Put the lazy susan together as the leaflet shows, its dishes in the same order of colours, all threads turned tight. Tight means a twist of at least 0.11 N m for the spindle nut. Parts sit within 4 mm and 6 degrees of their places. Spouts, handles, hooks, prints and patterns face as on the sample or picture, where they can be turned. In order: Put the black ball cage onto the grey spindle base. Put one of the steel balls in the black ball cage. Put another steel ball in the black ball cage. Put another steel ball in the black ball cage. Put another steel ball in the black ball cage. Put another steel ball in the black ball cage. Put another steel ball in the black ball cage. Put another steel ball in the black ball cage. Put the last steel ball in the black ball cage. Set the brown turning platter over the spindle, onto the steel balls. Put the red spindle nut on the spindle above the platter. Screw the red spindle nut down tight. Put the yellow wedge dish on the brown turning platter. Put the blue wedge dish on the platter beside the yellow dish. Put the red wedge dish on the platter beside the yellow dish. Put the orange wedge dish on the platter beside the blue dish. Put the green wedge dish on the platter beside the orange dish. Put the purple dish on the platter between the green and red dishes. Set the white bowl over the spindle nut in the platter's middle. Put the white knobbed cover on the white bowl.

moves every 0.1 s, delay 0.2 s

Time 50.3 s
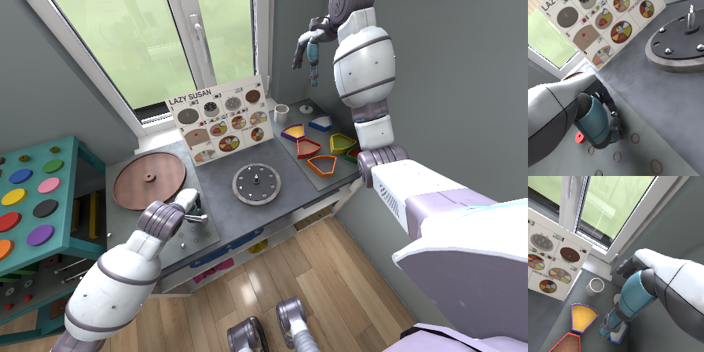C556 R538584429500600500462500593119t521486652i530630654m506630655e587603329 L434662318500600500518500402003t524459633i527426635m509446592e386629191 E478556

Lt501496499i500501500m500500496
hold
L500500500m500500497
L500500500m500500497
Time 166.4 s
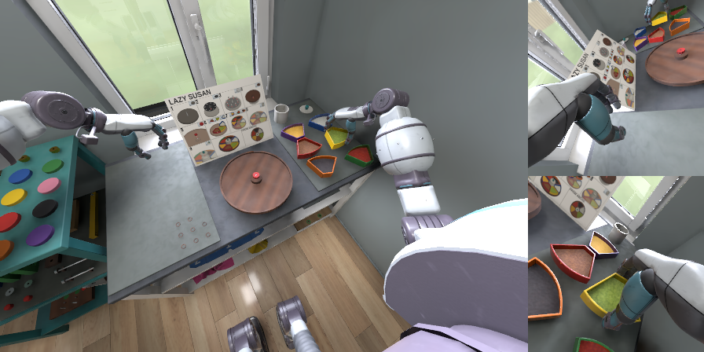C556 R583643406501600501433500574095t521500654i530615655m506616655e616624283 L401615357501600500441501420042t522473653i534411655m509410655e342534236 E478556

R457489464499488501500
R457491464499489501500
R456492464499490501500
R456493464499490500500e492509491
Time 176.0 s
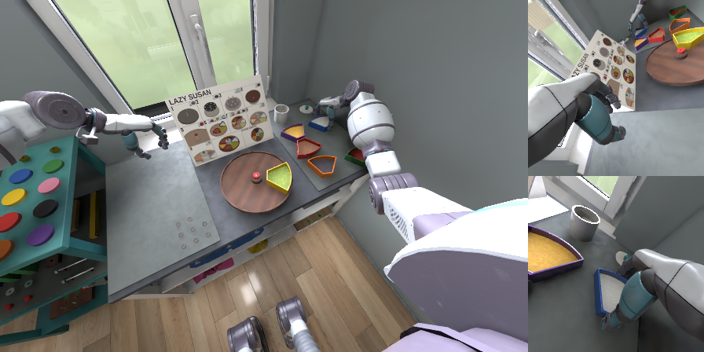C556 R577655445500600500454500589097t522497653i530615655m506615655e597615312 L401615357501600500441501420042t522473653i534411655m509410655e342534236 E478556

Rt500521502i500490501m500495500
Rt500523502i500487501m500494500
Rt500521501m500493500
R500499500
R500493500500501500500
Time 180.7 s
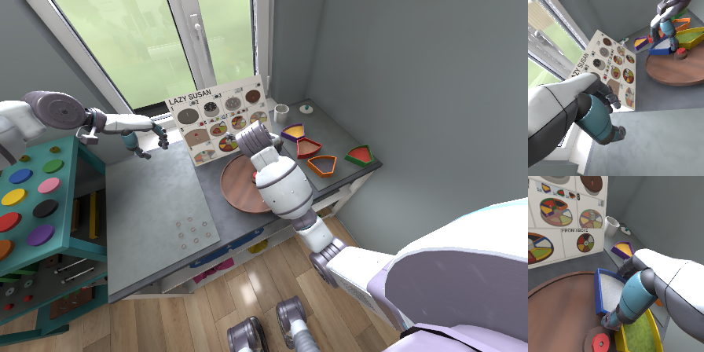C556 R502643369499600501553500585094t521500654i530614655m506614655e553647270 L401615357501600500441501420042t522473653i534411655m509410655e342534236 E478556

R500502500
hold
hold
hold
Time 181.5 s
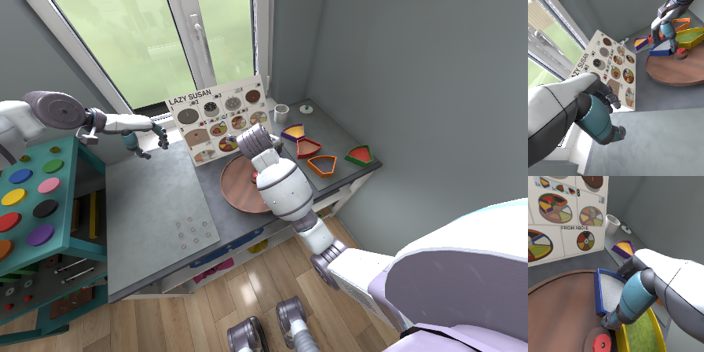C556 R503645369499600501553500585094t521500654i530614655m506614655e554648269 L401615357501600500441501420042t522473653i534411655m509410655e342534236 E478556

hold
hold
hold
Rt500510501i500494500m500496500
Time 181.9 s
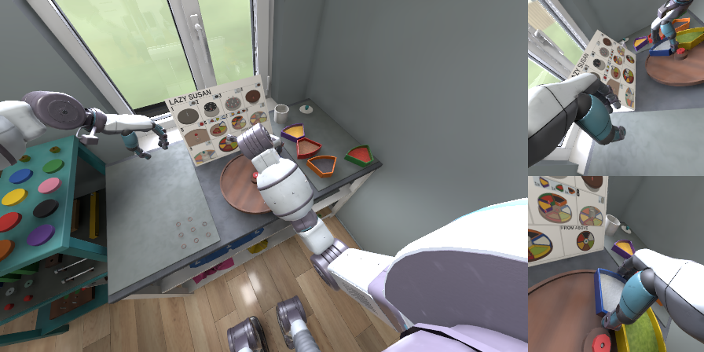C556 R503645369499600501553500585094t521500653i530614655m506614654e554648269 L401615358501600500441501420042t522473653i534411655m509410655e342534236 E478556

R500501500t501500500i500499500m500499500
Rt500499500i500501500m500501500
R500499500
R500494499t499500500i500501500m500501500
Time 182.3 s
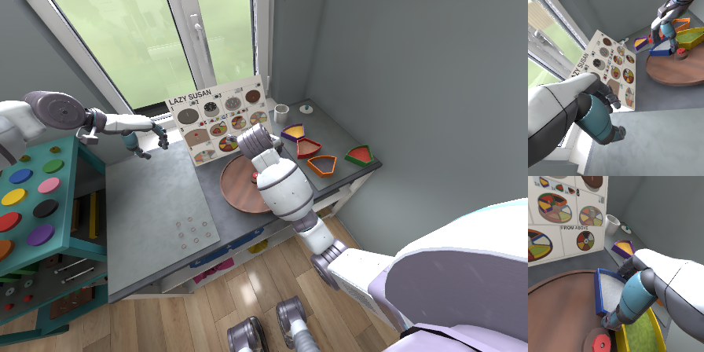C556 R503645369499600501553500585095t521499653i530615655m505615654e554648269 L401615358501600500441501420042t522473653i534411655m509410655e342534236 E478556

R499488499t500501500i500499500
R499485500t500498500i500503500m500503500e499497510
R500484501500498500500t500493500i500503501m500510500
R504486502500492500500i500509500
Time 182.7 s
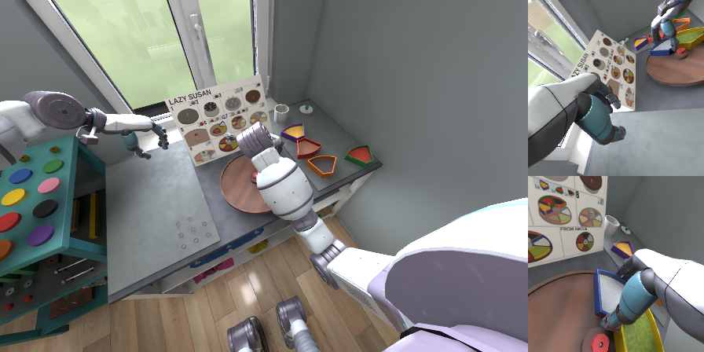C556 R503643369499600501553500585098t521498653i530616655m505616654e553647270 L401615357501600500441501420042t522473653i534411655m509410655e342534236 E478556

R508488505500486500500t500496500i500506500m500506500
R520491513499480500500
R532493521499477500500
R541498526500477500500e551491508
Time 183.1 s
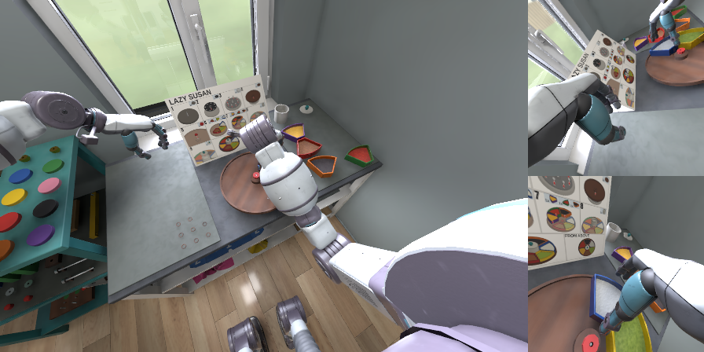C556 R504637369499600501544500590114t521491653i530625655m505625655e557646274 L402615357501600500441501420042t522473653i534411655m509410655e342534236 E478556

R545502529500480501500e553490506
R547504530500483501500
R547506530500484501500
R546508529500483500500
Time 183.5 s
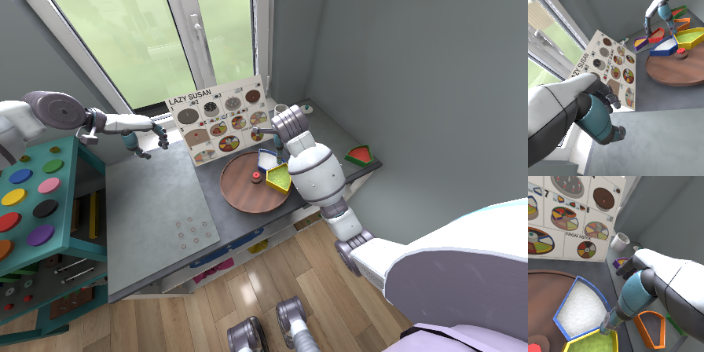C556 R519636379500600500513500599114t521491653i530625655m505625655e576643278 L401615357501600500441501420042t522473653i534411655m509410655e342534236 E478556

R546511529500482500500
R544514528501480501500
R540517525501477501500
R529517518500479501500
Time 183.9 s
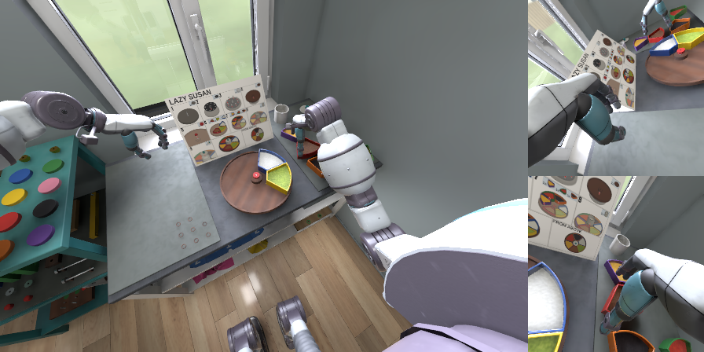C556 R538639392501600499488501599114t521491653i530625655m505625655e594637280 L402615357501600500441501420042t522473653i534411655m509410655e342534236 E478556

R518514511500483501500
R508510505501488501500
R503507501501493500500
R501504500500497500500
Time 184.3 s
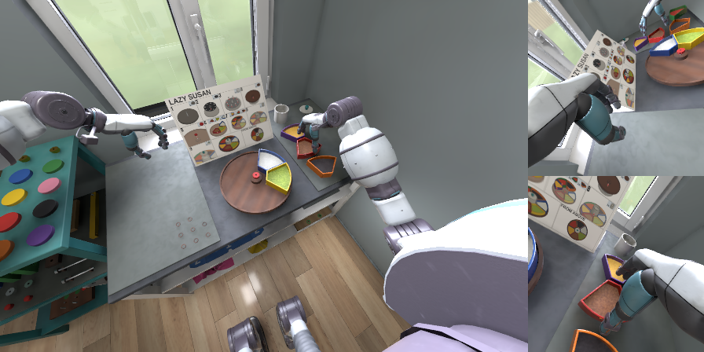C556 R550645399500600499460501592114t521491653i530625655m505625655e608630281 L401615357501600500441501420042t522473653i534411655m509410655e342534236 E478556

R500502500
R500500500500499500500
hold
R500500500
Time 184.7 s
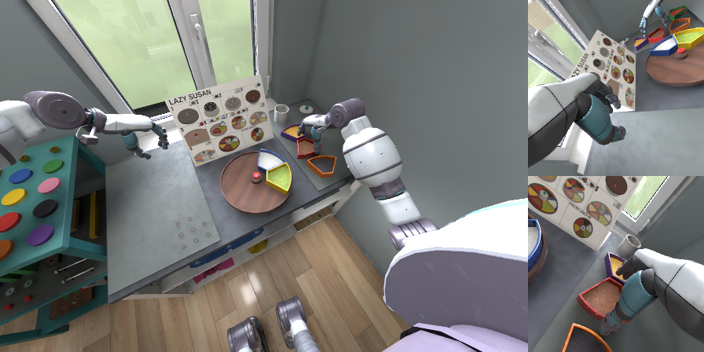C556 R551647400500600500454500589114t521491653i530625655m505625655e610629281 L401615357501600500441501420042t522473653i534411655m509410655e342534236 E478556

hold
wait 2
R501499504502500501500
R503498509505500503500
R506498521507501504500
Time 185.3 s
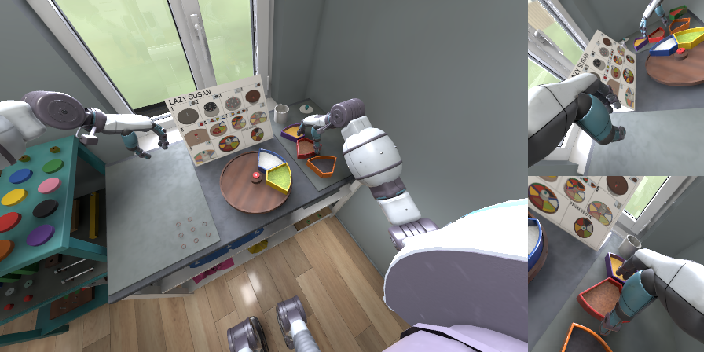C556 R551647400500600500453500588114t521491653i530625655m505625655e610629281 L401615357501600500441501420042t522473653i534411655m509410655e342534236 E478556

R508499530508501504500
R508500529508500504500
R506502520508500504500
R503507510
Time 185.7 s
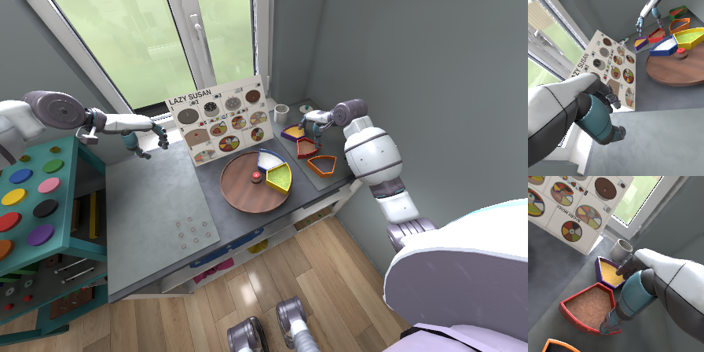C556 R553646410495599510454489588114t521491653i530625655m505625655e609629282 L401615358501600500441501420042t522473653i534411655m509410655e342534236 E478556

R502511503502500501500
R503512500
R505509500
R507505502
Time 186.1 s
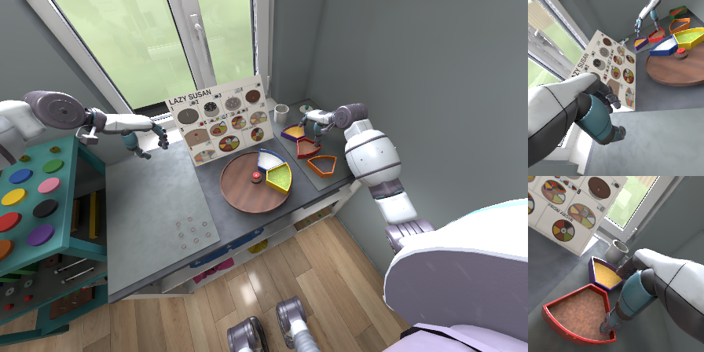C556 R554649414492598515455483587114t521491653i530625655m505625655e608630281 L401615358501600500441501420042t522473653i534411655m509410655e342534236 E478556

R510501503
R512500503
R513499503
R514500503
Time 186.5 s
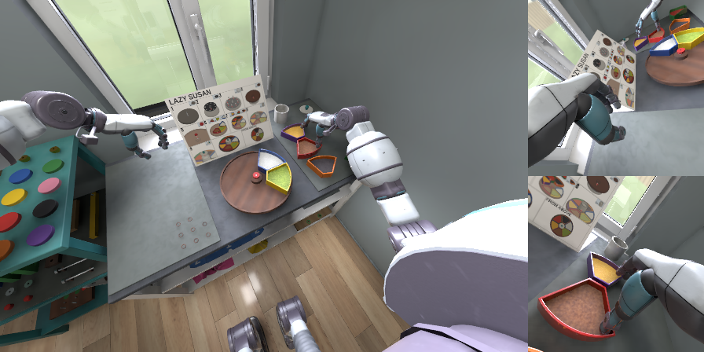C556 R557651414491598515455482587113t522492654i530625655m505625655e609630280 L401615357501600500441501420042t522473653i534411655m509410655e342534236 E478556

R514500503
R514500504e503498500
R513500504t498499499
R513500504t497499499
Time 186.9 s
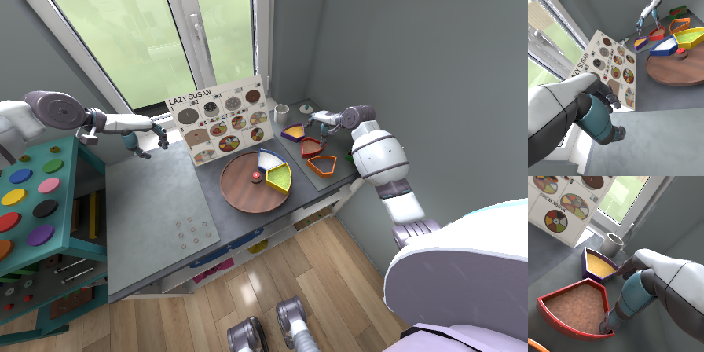C556 R563651416492598516455482587113t523492654i530625655m505625655e612628280 L401615357501600500441501420042t522473653i534411655m509410655e342534236 E478556

R514500504
R514500503
R513499503
R509499502t498499500
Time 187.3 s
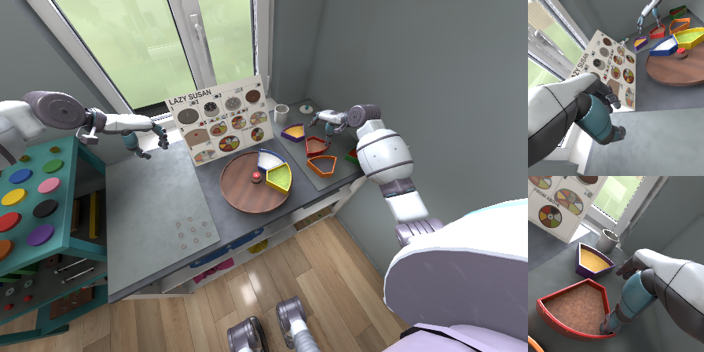C556 R569651417491598516455482587113t521491653i530625655m505625655e613627281 L401615357501600500441501420042t522473653i534411655m509410655e342534236 E478556

R506498502
hold
hold
hold
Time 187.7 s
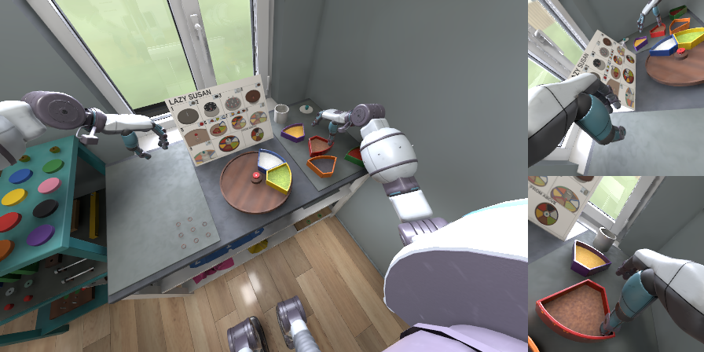C556 R572651418491598516455482587114t521491653i530625655m505625655e615626281 L401615357501600500441501420042t522473653i534411655m509410655e342534236 E478556

R500495500
R499489499t500501500
R498484495498498499500
R495483490495497497500t501501500
